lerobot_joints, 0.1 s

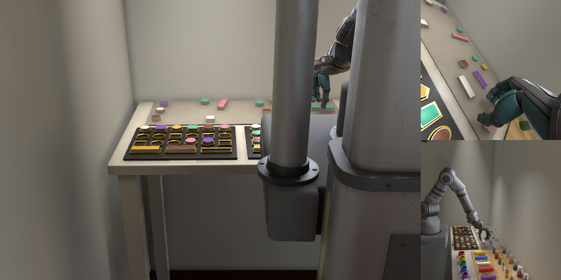R joints 48 29 46 137 16 -12 -46, 433 31 56, 0 0 -100, 96 29 0, 32, tips 12 17 105, 18 62 105, 3 62 105. Torso joints 501. Base. Camera -618 224 430, 91 7 -42, 7 -100 -2
{"j1.pos": 48.3, "j2.pos": 28.6, "j3.pos": 46.3, "j4.pos": 136.7, "j5.pos": 16.4, "j6.pos": -11.6, "j7.pos": -45.7, "grip.pos": 40, "thumb_x.pos": 12.3, "thumb_y.pos": 17.4, "thumb_z.pos": 104.7, "index_x.pos": 17.9, "index_y.pos": 61.8, "index_z.pos": 105.2, "middle_x.pos": 3.0, "middle_y.pos": 62.1, "middle_z.pos": 105.0, "t1.pos": 500.9, "forward.pos": 0.0, "left.pos": 0.0, "turn_left.pos": 0.0}

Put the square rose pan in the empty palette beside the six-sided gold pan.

{"j1.pos": 53.4, "j2.pos": 31.1, "j3.pos": 45.4, "j4.pos": 133.9, "j5.pos": 16.0, "j6.pos": -9.7, "j7.pos": -49.5, "grip.pos": 40, "thumb_x.pos": 12.5, "thumb_y.pos": 17.2, "thumb_z.pos": 104.8, "index_x.pos": 17.9, "index_y.pos": 61.9, "index_z.pos": 105.2, "middle_x.pos": 3.1, "middle_y.pos": 62.2, "middle_z.pos": 105.0, "t1.pos": 501.4, "forward.pos": -0.1, "left.pos": 0.1, "turn_left.pos": 0.0}
